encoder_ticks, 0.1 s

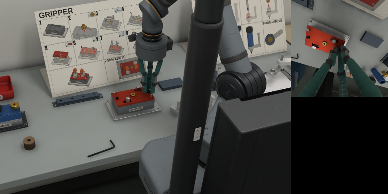R joints 44 -66 28 111 -13 48 123, 491 18 71, -1 0 -100, 91 -41 -1, 15. Torso joints 704. Base. Camera -575 488 951, 72 -31 -62, -36 -93 5
2548,1301,2364,3314,1905,2597,3452,15,704,0,0,2048

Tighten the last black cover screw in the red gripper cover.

2570,1275,2360,3293,1897,2624,3230,15,704,0,0,2048
